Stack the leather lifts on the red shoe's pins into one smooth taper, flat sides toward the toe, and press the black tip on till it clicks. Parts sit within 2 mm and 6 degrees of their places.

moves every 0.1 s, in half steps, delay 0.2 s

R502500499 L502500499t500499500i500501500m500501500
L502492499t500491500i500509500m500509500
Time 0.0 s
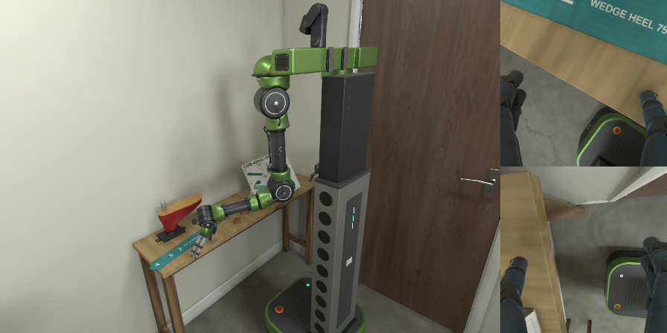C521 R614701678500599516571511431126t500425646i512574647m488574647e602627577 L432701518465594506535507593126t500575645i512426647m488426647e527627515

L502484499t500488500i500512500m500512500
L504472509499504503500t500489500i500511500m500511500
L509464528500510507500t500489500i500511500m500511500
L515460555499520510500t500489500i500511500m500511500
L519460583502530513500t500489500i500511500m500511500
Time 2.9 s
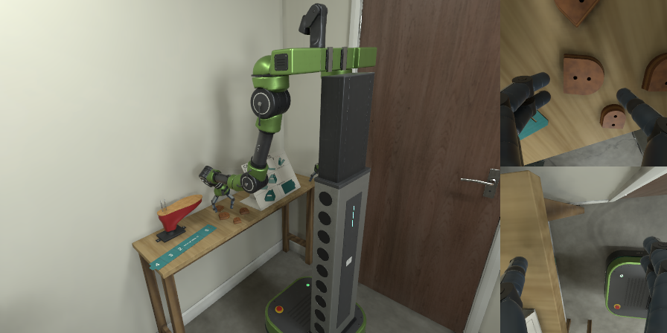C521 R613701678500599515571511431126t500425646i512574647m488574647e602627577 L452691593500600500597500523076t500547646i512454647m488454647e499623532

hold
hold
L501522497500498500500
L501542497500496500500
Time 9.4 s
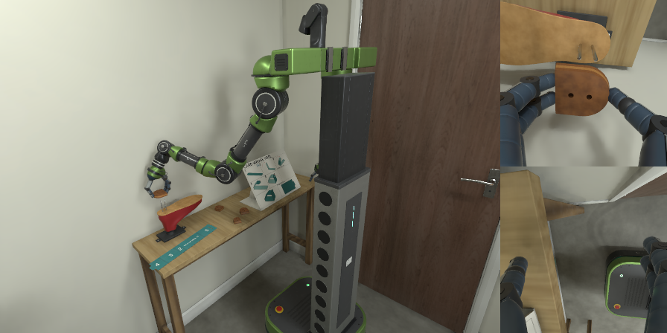C521 R613701678500599516571511431126t500425646i512574647m488574647e602627577 L376645559491599508430499429055t500535645i512463646m488463646e470610534

hold
L509500489497500495500
L516504477493500490500
L521506470491500487500
L522506468491500487500
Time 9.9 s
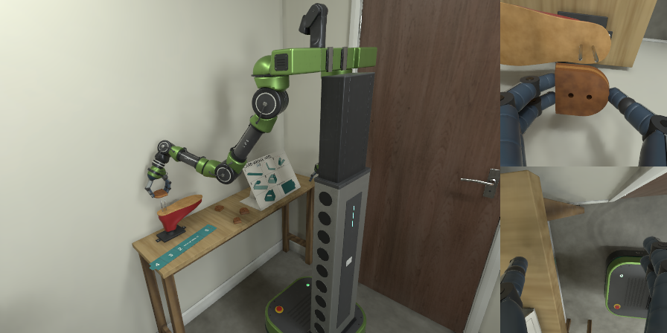C521 R613701678500599516571511431126t500425646i512574647m488574647e602627577 L376645558491599507430499429055t500535645i512463646m488463646e471611534

L519508475492500488500
L514510481494500492500
L508516490
L504518495
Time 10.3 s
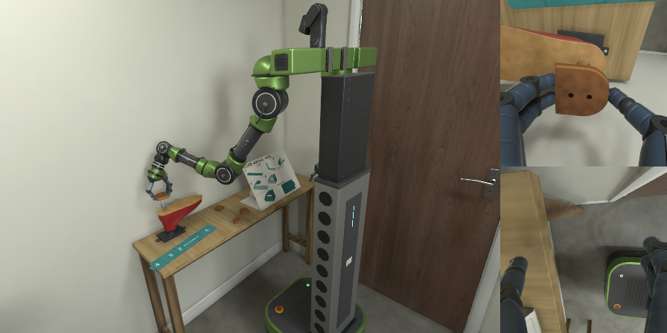C521 R613701678500599516571511431126t500425646i512574647m488574647e602627577 L379646553499600502430501429055t500535645i512463646m488463646e471611533

L503514498
hold
hold
hold
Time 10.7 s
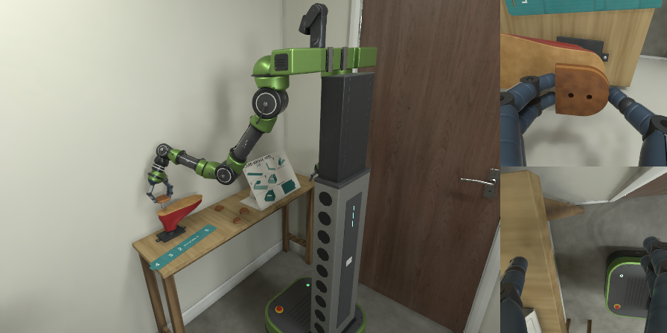C521 R613701678500599516571511431126t500425646i512574647m488574647e602627577 L380650552501600501430501429055t500535645i512463646m488463646e471611533

L502506499
L502516499
L502530499
L502538499
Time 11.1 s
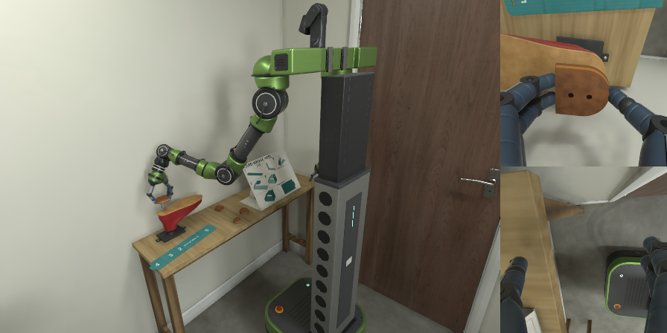C521 R613701678500599516571511431126t500425646i512574647m488574647e602627577 L380650552501600501430501429055t500535645i512463646m488463646e471611533

L503544501
L503544501t500472492
L504546499
L503542498
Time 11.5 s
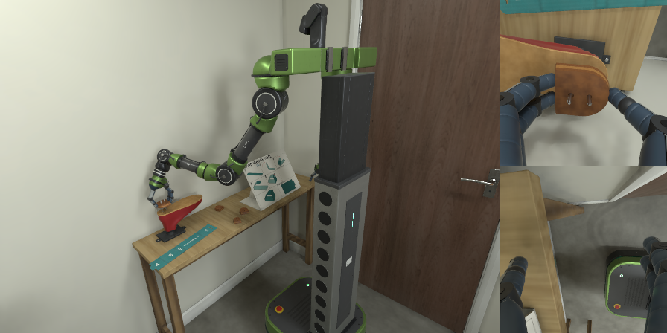C521 R613701678500599516571511431126t500425646i512574647m488574647e602627577 L380657552501600501430501429055t500535645i512463646m488463646e472612532

L503534498
L502522499
hold
hold
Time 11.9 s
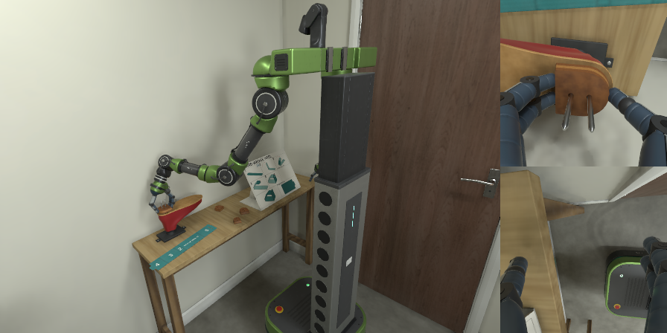C521 R613701678500599516571511431126t500425646i512574647m488574647e602627577 L380664552501600501430501429055t500535645i512463646m488463646e472612532

hold
L502500499
L502502499
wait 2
Lt500478495i500520496m500520496
L502500499t500493499i500507499m500507499
L502498499t500501500i500499500m500499500
L502496499t500502500i500498500m500498500
L502490499t500503500i500497500m500497500
L502480499t500503500i500496500m500496500
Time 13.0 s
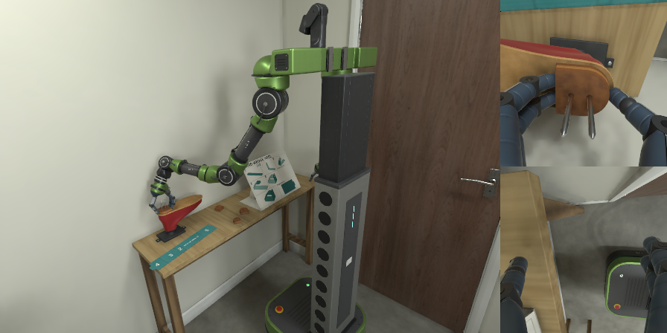C521 R613701678500599516571511431126t500425646i512574647m488574647e602627577 L380665552501600501430501429057t500536645i512462646m488462646e472612532

L502458499t500506500i500495500m500495500
L503436498i500497500m500497500
L511412498504496499500
L522402497509488499500
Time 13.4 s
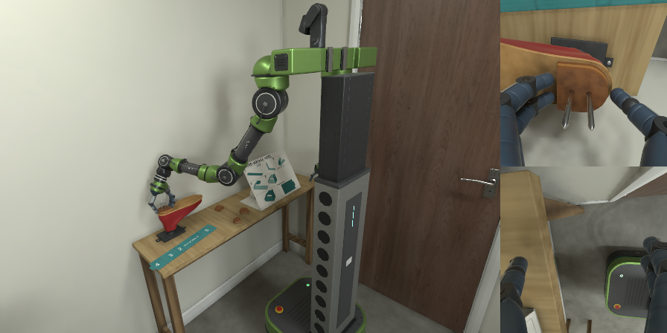C521 R613701678500599516571511431126t500425646i512574647m488574647e602627577 L380662552501600501430501429065t500540645i512458646m488458646e472612532

L553416501523472499500
L583444505539458498500
L607480513553448496500
L617506521560444493500
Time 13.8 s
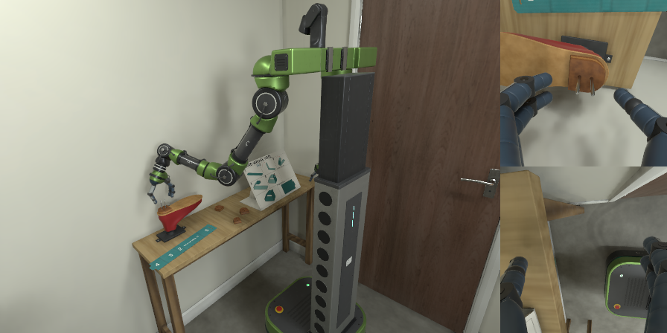C521 R613701678500599516571511431126t500425646i512574647m488574647e602627577 L383648552500600506434505425070t500544645i512457646m488457646e473612531

L625526530561442491500
L630540536559442487500
L635550544554438483500
L636554549549436480500
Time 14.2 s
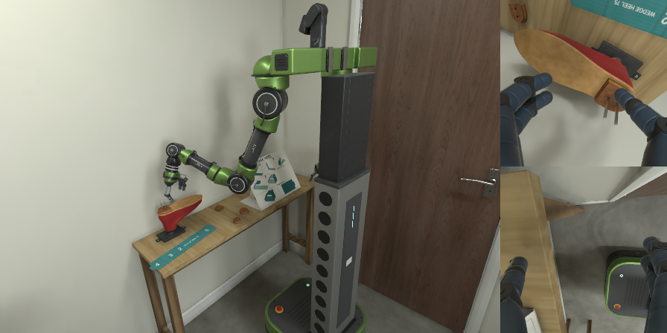C521 R613701678500599516571511431126t500425646i512574647m488574647e602627577 L402646556496593538461533414070t500544645i512457646m488457646e487621524

L638558555544434473500
L637560558538434467500
L635564562533434459500
L630566565527436453500
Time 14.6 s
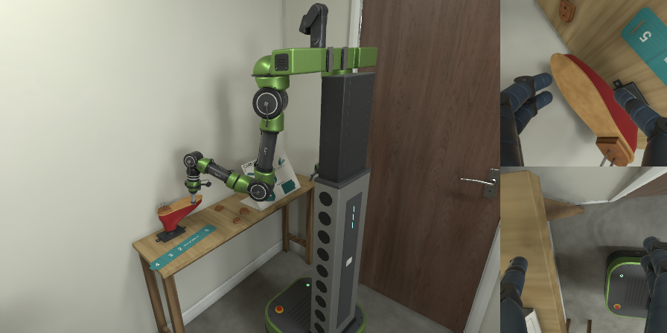C521 R613701678500599516571511431126t500425646i512574647m488574647e602627577 L424655564487579560497560420070t500544645i512457646m488457646e510626517

L623570569522440447500
L619572570517442443500
L611574570515444440500
L608572568513446436500
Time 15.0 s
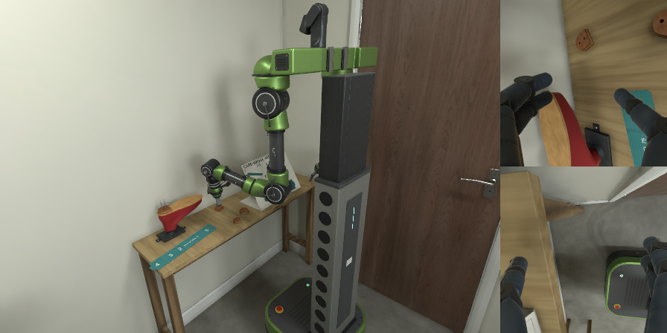C521 R614701678500599516571511431126t500425646i512574647m488574647e602627577 L446665575482573566541567438070t500544645i512457646m488457646e525627510

L602570567512448435500
L598566564511450433500
L589562561510454436500
L577556554508458444500
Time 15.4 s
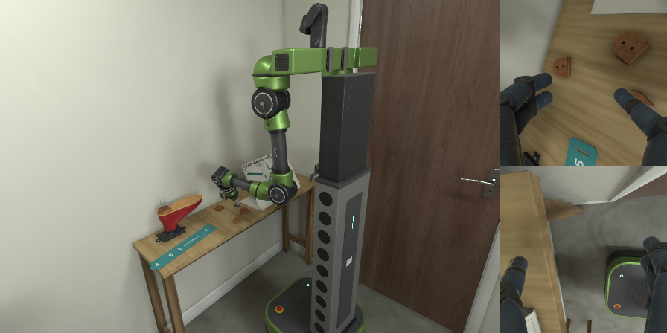C521 R614701678500599516571511431126t500425646i512574647m488574647e602627577 L465677587486574566578549462070t500544645i512457646m488457646e529626507

L559548545506468455500
L542540534503476469500
L523528521502486482500
hold
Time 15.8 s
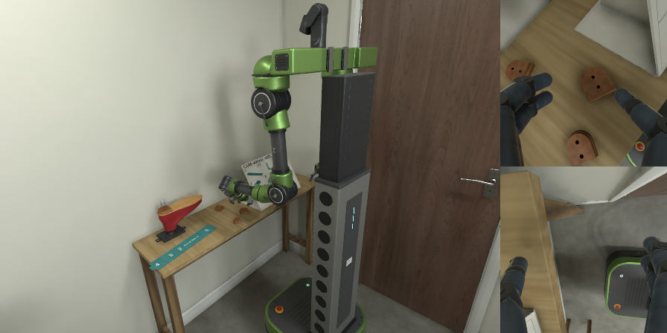C521 R614701678500599516571511431126t500425646i512574647m488574647e602627577 L479687596494575566597520485070t500544645i512457646m488457646e528626506

hold
L502500499
hold
hold
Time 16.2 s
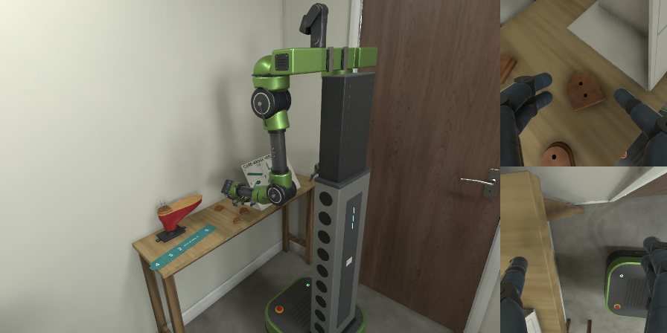C521 R614701678500599516571511431126t500425646i512574647m488574647e602627577 L482691599496575566599513492070t500544645i512457646m488457646e528627506

L501518512
L499538524502502499500
L498552530
L498550526
L498540516
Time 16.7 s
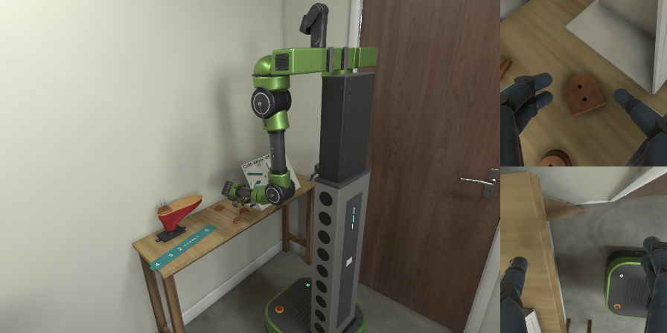C521 R614701678500599516571511431126t500425646i512574647m488574647e602627577 L482694602497574567599512491070t500544645i512457646m488457646e526627507

L500528507
L501514502
L502506499
Lt500500501
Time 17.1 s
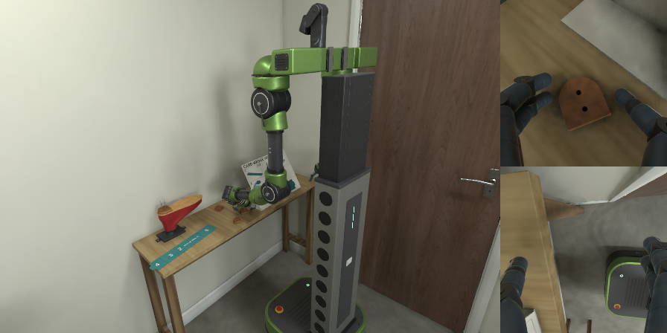C521 R613701678500599516571511431126t500425646i512574647m488574647e602627577 L481701605497574567599512491070t500544645i512457646m488457646e522627511

hold
Lt500501501
hold
Lt500491500i500509500m500509500
Lt500488500i500512500m500512500
Lt500488500i500512500m500512500
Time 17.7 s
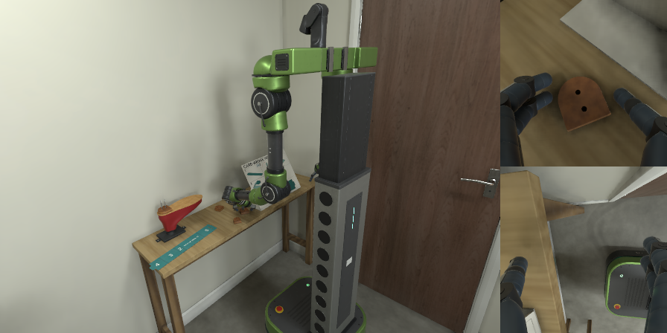C521 R614701678500599516571511431126t500425646i512574647m488574647e602627577 L481701605498574567599512491070t500544646i512457646m488457646e522627511

Lt500488500i500512500m500512500
Lt500496499i500503500m500503500
Lt500490498i500506499m500508499
Lt500484495i500509498m500514497
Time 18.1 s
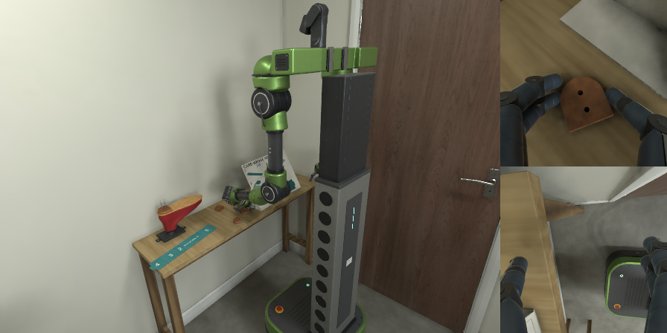C521 R614701678500599516571511431126t500425646i512574647m488574647e602627577 L481702605497574567599512491048t500533646i512470646m488467647e522627511

Lt500483495i500510497m500515496
Lt500482495i500510498m500520496
Lt500484496m500522495
Lm500523495
